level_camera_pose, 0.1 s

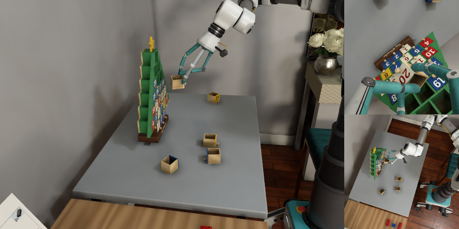R 31 416 1080, -55 83 -3, -81 -54 -21, 44, tips 0 30 179, 26 12 202, -24 12 202. Camera 653, -2 47 88, 100 5 0
R508604520445583497419446479044t500500500i500500500m500500500

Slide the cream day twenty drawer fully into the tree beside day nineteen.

R499601520436577504423436502029i491498498m509499498
